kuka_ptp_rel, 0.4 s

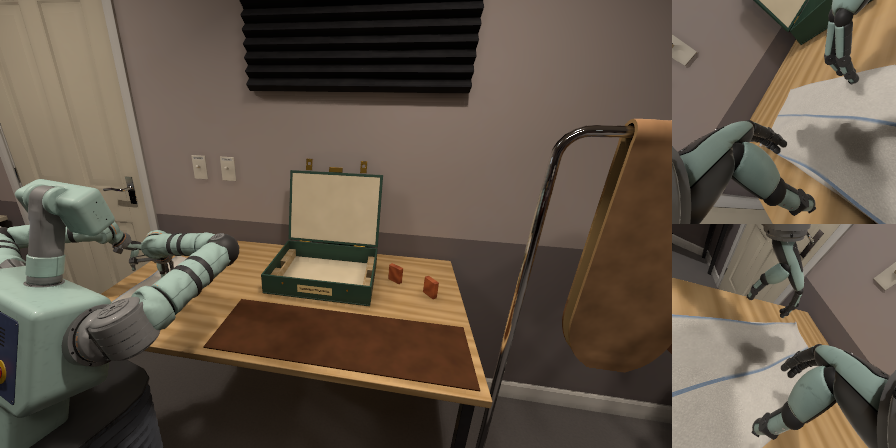R joints 115 27 -83 99 84 -72 86, 489 147 78, -1 1 -100, 75 66 0, 67, tips 13 -1 105, 18 79 106, 3 79 105. L joints 47 94 -26 127 86 -72 65, 518 314 78, 3 5 -100, -98 17 -2, 67, tips 12 1 105, 18 -79 106, 3 -79 105. Torso joints 118. Base. Camera -174 -851 703, 84 40 -37, 44 -90 1

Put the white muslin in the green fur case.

R: PTP_REL {A1 0.45, A2 -0.93, A3 -1.62, A4 -5.48, A5 0.54, A6 -2.93, A7 5.86}
R: GRIP(67.9)
L: PTP_REL {A1 -0.09, A2 1.68, A3 -0.73, A4 6.72, A5 -1.42, A6 -4.53, A7 15.92}
L: GRIP(67.8)
